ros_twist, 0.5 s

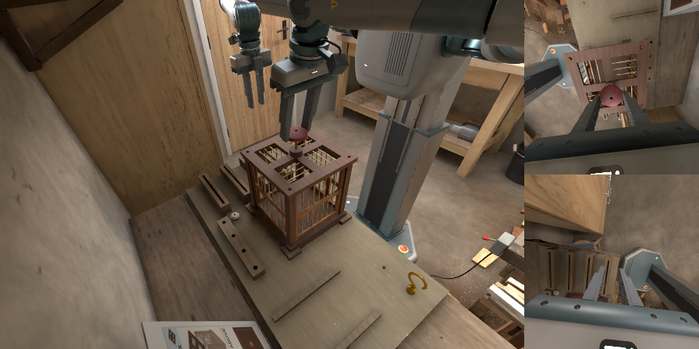R 470 -232 246, 0 0 -100, -100 -8 0, 32. L 536 108 319, 2 -19 -98, 100 7 0, 53. Base. Camera 826 526 623, -31 -69 -65, -87 48 -9

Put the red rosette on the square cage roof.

right_twist: {linear: {x: 0.000, y: 0.000, z: 0.000}, angular: {x: 0.00, y: 0.00, z: 0.00}}
right_gripper: {position: 0.032}
left_twist: {linear: {x: -0.001, y: 0.000, z: -0.070}, angular: {x: 0.00, y: 0.00, z: 0.00}}
left_gripper: {position: 0.043}
cmd_vel: {linear: {x: 0.000, y: 0.000}, angular: {z: 0.000}}
